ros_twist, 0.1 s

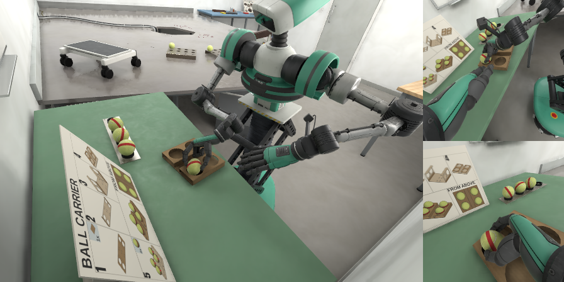R 544 54 49, 61 33 -72, 48 -88 0, 46, tips 15 18 124, 23 78 125, 6 81 125, -10 43 56, -22 42 51. L 394 271 113, -26 -14 -96, -62 78 6, 29, tips 55 -104 74, 27 -144 96, 4 -153 102, -18 -145 98, -39 -123 85. Base. Camera 954 477 613, -60 -52 -60, -71 70 10

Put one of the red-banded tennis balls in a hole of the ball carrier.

right_twist: {linear: {x: 0.004, y: 0.001, z: -0.003}, angular: {x: 0.00, y: 0.00, z: 0.00}}
right_gripper: {position: 0.031}
right_thumb: {thumb_x: 0.000, thumb_y: 0.000, thumb_z: 0.000}
right_index: {index_x: 0.000, index_y: 0.000, index_z: 0.000}
right_middle: {middle_x: 0.000, middle_y: 0.000, middle_z: 0.000}
right_ring: {ring_x: 0.000, ring_y: 0.000, ring_z: 0.000}
right_little: {little_x: 0.000, little_y: 0.000, little_z: 0.000}
left_twist: {linear: {x: 0.000, y: 0.000, z: 0.000}, angular: {x: 0.00, y: 0.00, z: 0.00}}
left_gripper: {position: 0.029}
left_thumb: {thumb_x: 0.000, thumb_y: 0.000, thumb_z: 0.000}
left_index: {index_x: 0.000, index_y: 0.000, index_z: 0.000}
left_middle: {middle_x: 0.000, middle_y: 0.000, middle_z: 0.000}
left_ring: {ring_x: 0.000, ring_y: 0.000, ring_z: 0.000}
left_little: {little_x: 0.000, little_y: 0.000, little_z: 0.000}
cmd_vel: {linear: {x: 0.000, y: 0.000}, angular: {z: 0.00}}
